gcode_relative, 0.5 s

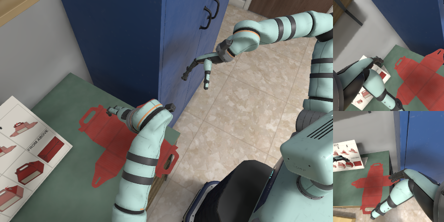R 483 -104 317, -12 77 -63, 89 -20 -41, 81, tips 13 -10 103, 18 89 104, 3 90 105. L 563 134 277, 0 0 -100, -100 0 0, 81, tips 13 31 89, 18 -110 90, 3 -110 91. Base. Camera 328 330 901, 25 -43 -87, -81 -58 6

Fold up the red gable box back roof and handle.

T1 G91 G1 X5.0 Y106.0 Z22.4 A40.8 B50.1 C-11.3 S80.6
T2 G91 G1 X0.3 Y0.3 Z-0.1
